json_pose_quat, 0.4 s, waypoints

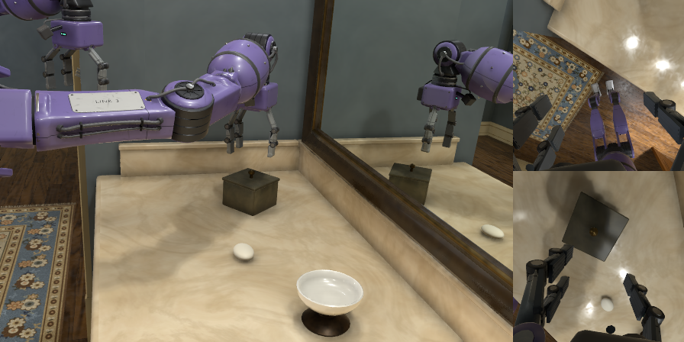R 717 -374 184, 1 -1 -100, 12 -99 1, 87. L 488 -20 307, 0 0 -100, 0 -100 0, 128. Camera -385 -984 584, 83 45 -34, 49 -87 6
{"right": {"position": [0.717, -0.374, 0.184], "rotation": [0.005, 0.998, 0.058, 0.004], "gripper": 0.087}, "left": {"position": [0.488, -0.020, 0.307], "rotation": [0.001, 1.000, 0.001, -0.001], "gripper": 0.128}}

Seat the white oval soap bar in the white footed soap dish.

{"right": {"position": [0.580, -0.446, 0.163], "rotation": [0.002, 0.973, 0.229, -0.002], "gripper": 0.072}, "left": {"rotation": [0.000, 1.000, 0.000, 0.000]}}
